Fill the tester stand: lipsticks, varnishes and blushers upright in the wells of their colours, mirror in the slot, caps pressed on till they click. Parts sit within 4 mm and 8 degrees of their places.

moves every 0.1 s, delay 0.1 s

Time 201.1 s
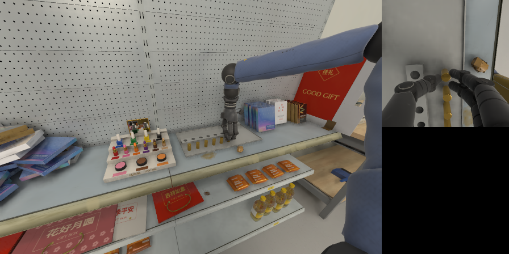C528 R554603409505600494524493403011t500483676i515518678m485516677e628489342 E482528

Ri500487496m500493498
Ri500486495
hold
Ri500485495
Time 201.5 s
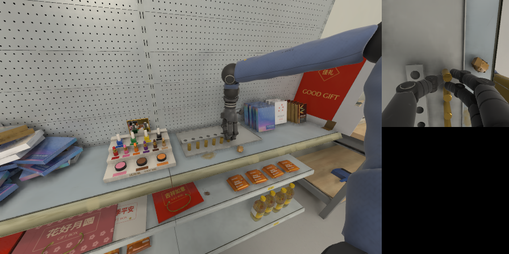C528 R554603410505600494524493403005t500486675i515519679m485508675e628488342 E482528

hold
R500496499t500508497
R500493499i500486495m500501500
R499490498t500507497
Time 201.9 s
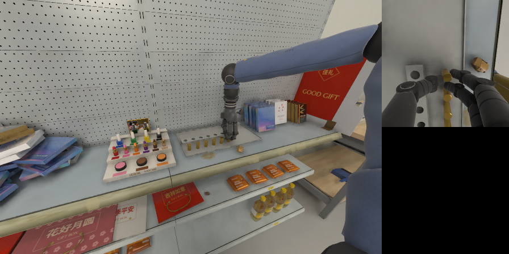C528 R554603410505600494524493403005t500485675i515519679m485507675e628488342 E482528

R499488498i500487495
R499489499m500501501
R499492499
hold
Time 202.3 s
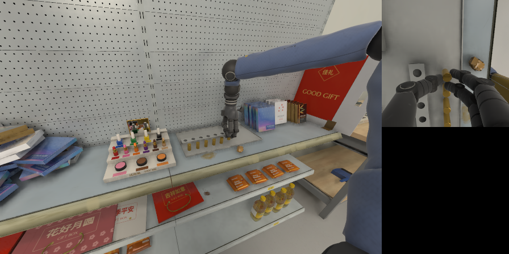C528 R554599410505600494524493403006t500485676i515518678m485509675e628487341 E482528

hold
hold
R498492498500499500500t500509497i500485495m500498499
R496486498500497500500
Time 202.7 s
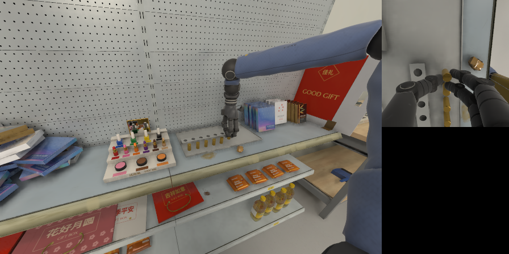C528 R554598409505600494524493403006t500485676i515518678m485509675e627486341 E482528

R487477495501494500500t500510496
R476472493500491499500t500511496i500484494m500498499e481481499
R464472490500489499500e471477503
R455476488499489499500e468479506
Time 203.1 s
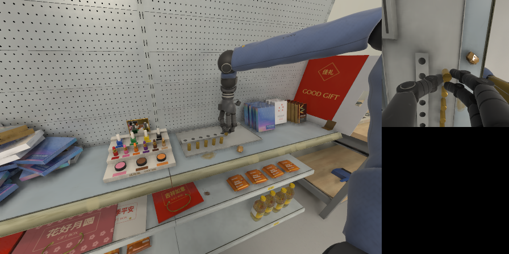C528 R545588407506600495536493407005t500485676i515518679m485507674e620479340 E482528

R451480486499489499500e466483508
R451484486500489499500e466486508
R450487486500489500500e465488509
R449489485499490500500e463488509
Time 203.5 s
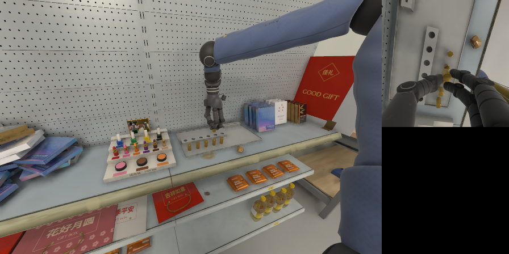C528 R525581402509600496550492414004t500486676i515518679m485506674e605471343 E482528

R448491485499490500500e462490509
R447492486500490500500e461492509
R449494486500490500500e462493509
R449495485499490500500e461494508
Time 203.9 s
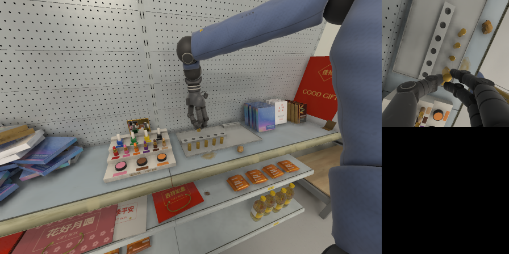C528 R503578396510599496562491422004t500486676i515518679m485506674e588466345 E482528

R448496485499490500500e459495507
R448496486500489500500e458496506
R450498486500489500500e459497506
R452499486500489500500e459498505
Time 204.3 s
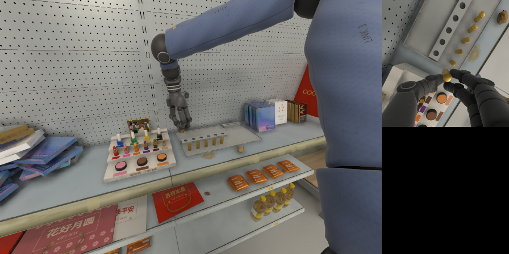C528 R481577390512599497574489433004t500486676i515518679m485506674e569463347 E482528

R458500488499490500500e464499504
R464501490499490500500e469501503
R472504492500491500500e476502503
R480506494500492500500e483503502
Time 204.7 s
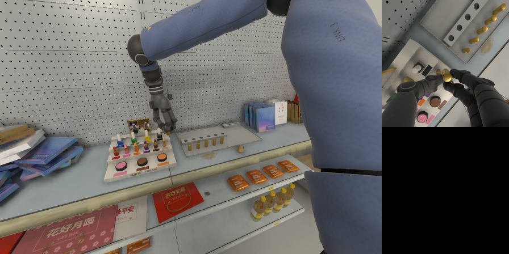C528 R466579387513599498583488445004t500486676i515518679m485506674e555462348 E482528

R490506496500495500500
R496505498
R499502499
R500500498500500501500
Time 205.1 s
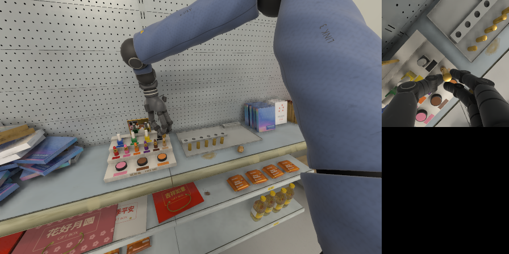C528 R463581386514599499585488449004t500486676i515518679m485506674e552463348 E482528

hold
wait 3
R499499499
hold
hold
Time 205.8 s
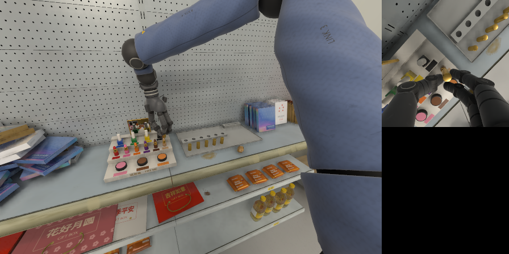C528 R463581386513599499585488449004t500486676i515518679m485506674e552463348 E482528

R498500498
R497501498
R497504498t500509496i500483493
R498507499
R499509499
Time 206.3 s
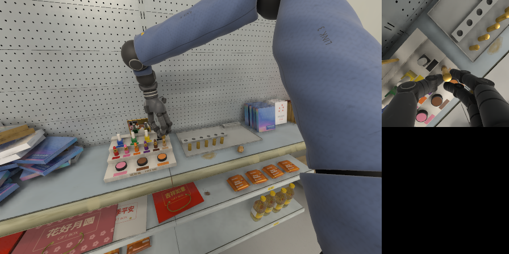C528 R463583386513599499585488449004t500485676i515518678m485506674e552464349 E482528

R500509499
R500509499
R499509499
R499507498
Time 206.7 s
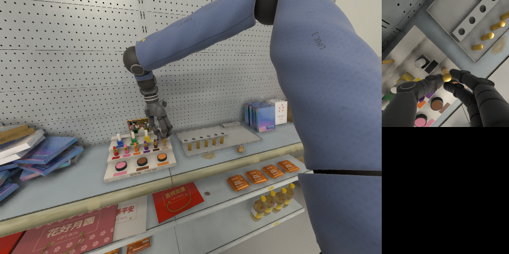C528 R463588386513599498585488449005t500485676i515518678m485506674e551466352 E482528

R499505498
R500503499
hold
hold
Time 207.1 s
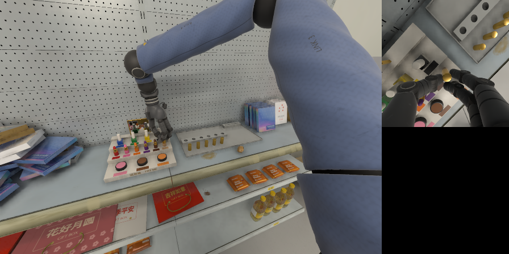C528 R463590386513599499585488449005t500485676i515518678m485506674e552467352 E482528

R499499498
Rt500507497i500487495
R499498499t500502499i500496499
Rt500499500i500501500m500501500
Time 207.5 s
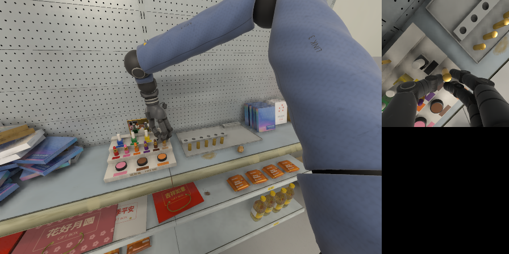C528 R463589386513599499585488449005t500485676i515518678m485506674e551467352 E482528

R499497498t500498500i500502500m500502500
R499496498t500497500i500503500m500504500
R499492498t500496500i500504500m500505501
R500489499t500494500i500505499m500510502
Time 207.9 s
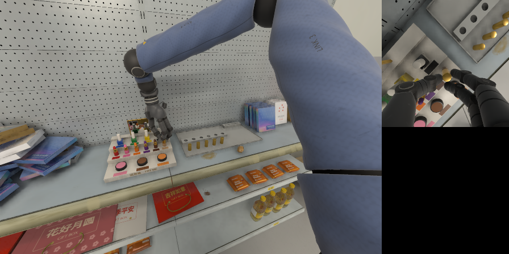C528 R463588386513599499585488449012t500481676i515522679m485509674e552467352 E482528

R501486499i500502499m500511503
R503485498i500500499m500510503
R507487497499500501500
R510491496498500501500i500499500
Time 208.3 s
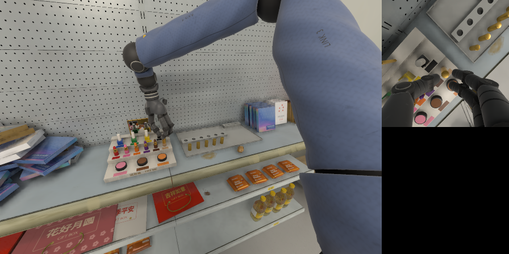C528 R464583385512599498585489449023t500477676i515524678m485520677e555464350 E482528

R512495496497500501500e514500500
R511498496497500501500m500501500e513501501
R507502497
R503504498
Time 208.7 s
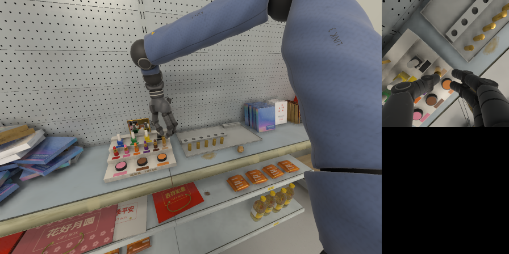C528 R469583384511599495585488449023t500477676i515523678m485522678e559464350 E482528

R500505498
R499506498
R500508499t500498501
R500508499t500496502
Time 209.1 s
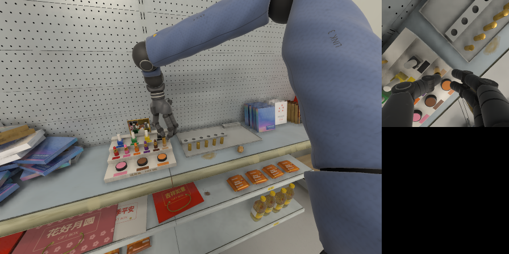C528 R469584384510599495585489449020t500480674i515523678m485522678e560465351 E482528

R500508499499500500500t500494503
R500509499
Rt500492504
R501509498t500491504
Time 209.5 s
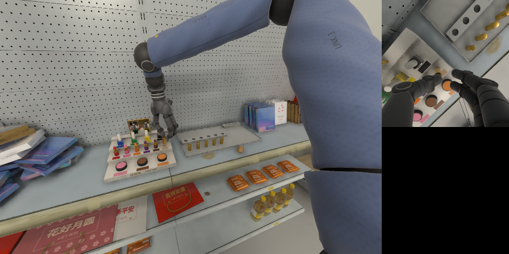C528 R468584385509600495586490449019t500481674i515523678m485522678e561466352 E482528

Rt500490505
Rt500489505
Rt500488505
Rt500488505
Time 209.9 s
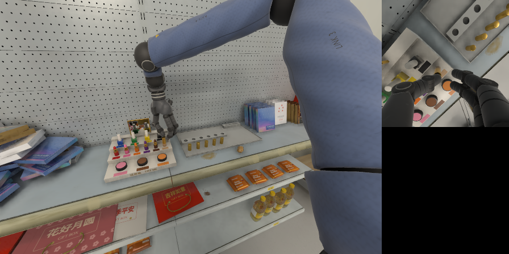C528 R468584385508600495586490449020t500480675i515523678m485522678e562466352 E482528

Rt500487505
R501507498t500480505i500506500m500507500
R501501498t500474504i500509500m500511500
R502496499t500473503i500509500
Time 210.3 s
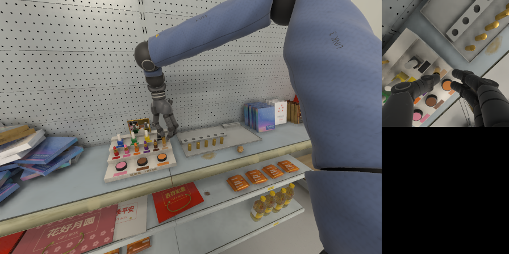C528 R469583385508600495586490449034t500471677i515527678m485527678e562466351 E482528

R505496500t500478502
R512495502500501498500t500493500
R525493504t500510498
R537493507501501500500t500514498e529497494
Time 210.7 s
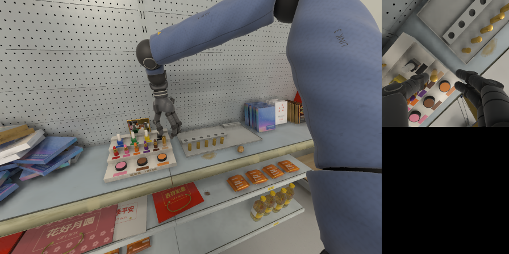C528 R475582386510599495585488449057t500453679i515532678m485533678e566465349 E482528

R546494510501502500500t500512498e537498493
R550496512t500506499e538501493
R550498513501502500500e539504493
R549500512e538505493
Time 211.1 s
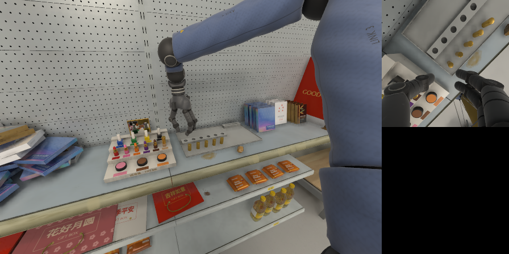C528 R495580391509599495584490446045t500465677i515533678m485533678e583464346 E482528

R550499512501501499500t500501500e537505492
R551500511501501499500e535506492
R551502511501502499500e535508492
R551503512e534509492
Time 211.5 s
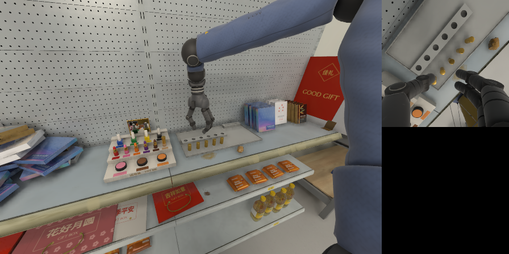C528 R517581397509600496583491445044t500466677i515533678m485533678e600467342 E482528

R549505512501501499500e532511493
R547507511501502499500e531511493
R541509509e527512495
R532511507501501499500e521512497
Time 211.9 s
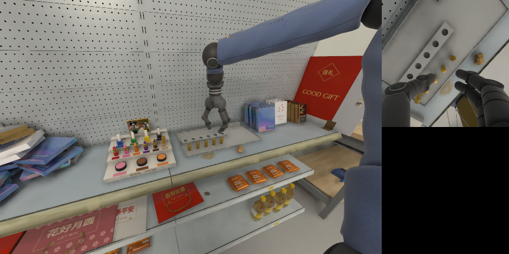C528 R537585402509600496581491443044t500466677i515533678m485533678e613471338 E482528

R522513505501501499500e515512501
R513513502e510510503
R506511500e505507504
R501507499
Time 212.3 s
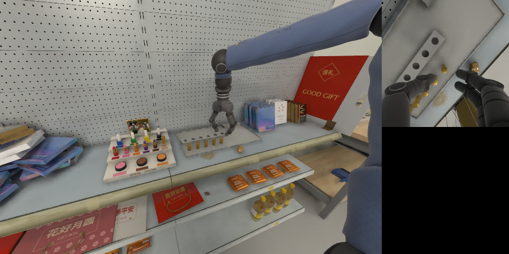C528 R544591404509600497581491442044t500466677i515533678m485533678e618475338 E482528

hold
hold
R499499499
hold
hold
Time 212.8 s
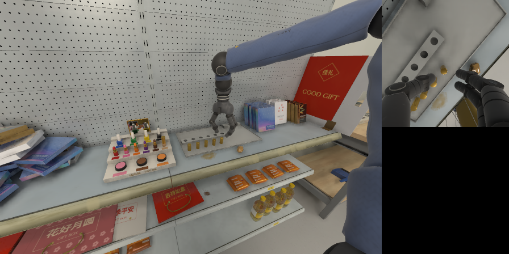C528 R544592404509600497581491442044t500466677i515533678m485533678e617475339 E482528

hold
R498507498501501501500t500506500i500494500m500495500
R498516498502501502500t500512500i500488500m500489500
R499521499t500512500m500489500
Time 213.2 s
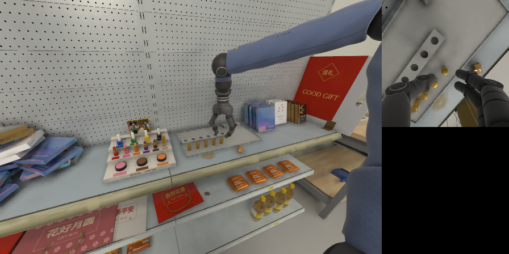C528 R544595404508600498580492441035t500471677i515528678m485529678e619478340 E482528

R499520499t500513500i500488500m500489500e507519511
R498516499t500506500i500495500m500490500e508521512
R499512499t500505500i500495500m500496500e508520510
R499506499t500501500i500499500m500495500
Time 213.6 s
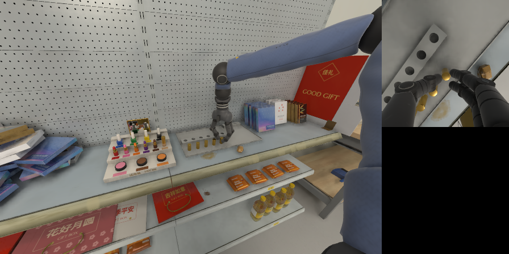C528 R543603404508600499581493441014t500482677i515519678m485517678e622484344 E482528

R499503498t500505498i500496499m500499499
Rt500510496i500493497m500495498
Rt500514494i500489496m500493497
Rt500512495
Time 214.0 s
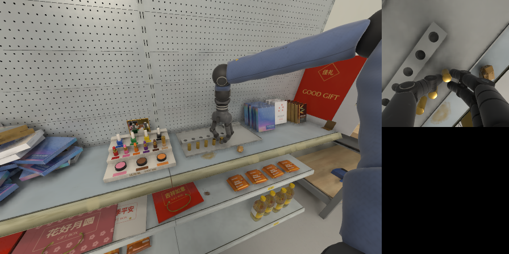C528 R543604404508600499581493441008t500485676i515519678m485513676e622485344 E482528

Ri500487496m500495498
Ri500486495
hold
R499496499
R499493499
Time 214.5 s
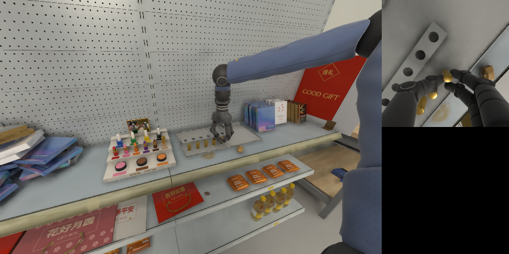C528 R543604404508600499581493441005t500486675i515519678m485508674e622485344 E482528

R499490499
R500487498
R500489498
R499492499
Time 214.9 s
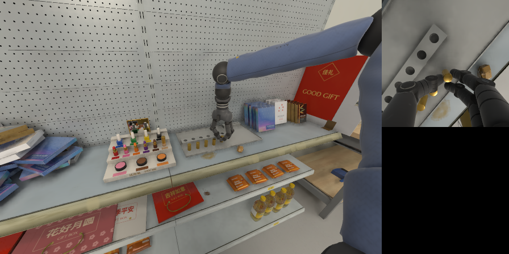C528 R543600404507600499581493441005t500486675i515519678m485508674e622484343 E482528

R499496499
hold
hold
R499493499
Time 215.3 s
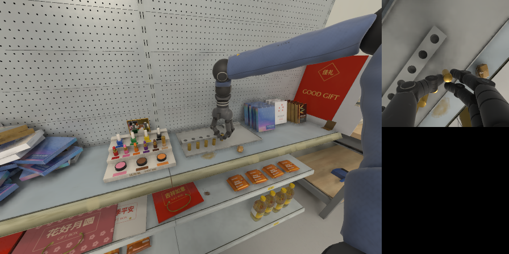C528 R543599404508600499581493441005t500486675i515519678m485508674e622483343 E482528

R497485498
R488475496
R479468494499500499500e482482498
R466466491t500509497i500485494e472478501
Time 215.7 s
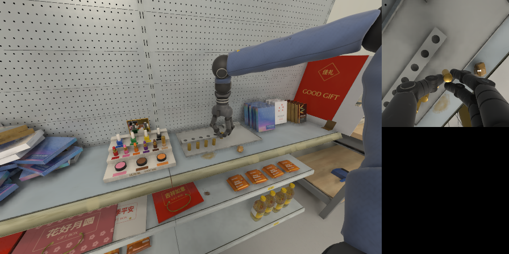C528 R540592403507600499581493441005t500486675i515519678m485508674e618479341 E482528

R457470489e467480504
R453476488500500499500e464483507
R451481488499500499500e462486508
R450485487499500499500e460489510
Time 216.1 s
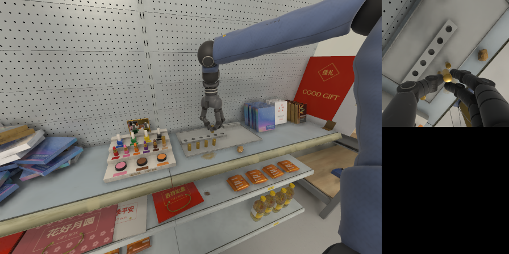C528 R523581399509600498580491441005t500486676i515519678m485508674e603470343 E482528

R449488487e460491509
R448489487500500500500e460492509
R447491486499500500500e458494510
R448493486499500499500e454488503
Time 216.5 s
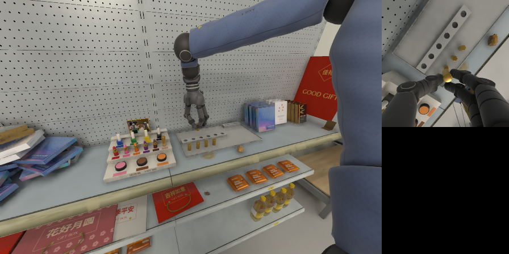C528 R501576394511599497580490441005t500486676i515519678m485508674e584465346 E482528

R447495487e450484497
R447496487e452489499
R447498487500500500500e456498504
R448500487e456503507
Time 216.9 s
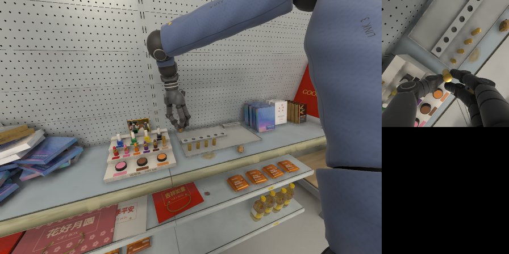C528 R479574389513599497580488441005t500486676i515519678m485508674e563460345 E482528

R450503488500500500500e457505507
R454504488500499500500
R461506489499500500500
R471509491499500500500
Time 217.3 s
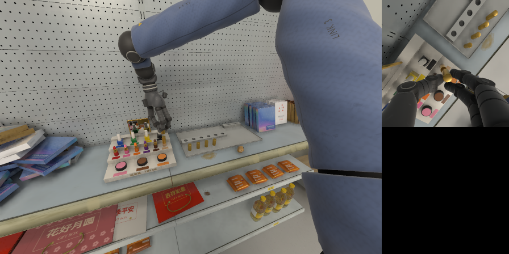C528 R459576384514599496580487442005t500486676i515519678m485508674e546462347 E482528

R481511495500500500500
R490510497
R497507498
R499503498500500500500
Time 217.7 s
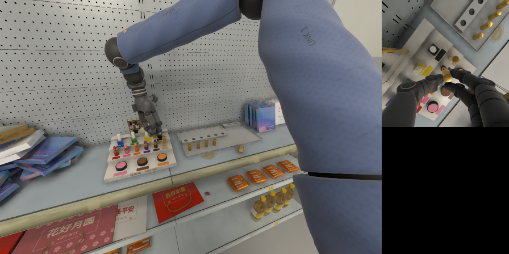C528 R452581383514599496580486442005t500486676i515519678m485508674e541464349 E482528

hold
hold
hold
R500499499
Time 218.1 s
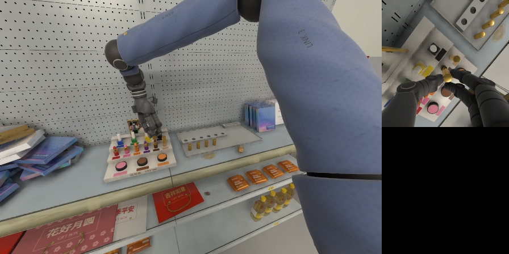C528 R452581382514599496580486442005t500486676i515519678m485508674e541464349 E482528

hold
hold
hold
R500500498502500502500
R501502497503500504500
